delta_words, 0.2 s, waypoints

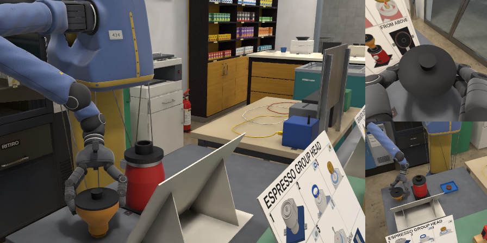R -235 487 883, 18 67 -72, -97 0 -25, 105, tips 0 -64 177, 15 65 178, -15 62 178. Base. Camera 588, 0 28 96, 100 0 0

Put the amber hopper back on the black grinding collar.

R right 1 up 22 away 1 ccw 1 close 15t500549491i500457495m500459494 B500500500
